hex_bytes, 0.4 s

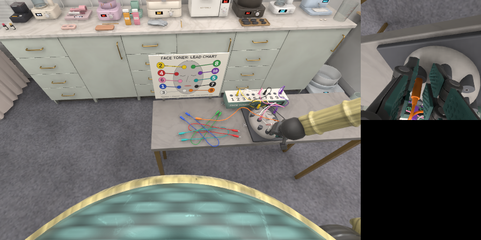R 488 734 474, 25 84 48, -89 0 45, 18. Base. Camera 807, 0 80 60, 100 0 0

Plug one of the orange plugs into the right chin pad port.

7CF7FF79480580A7FDC50800800800
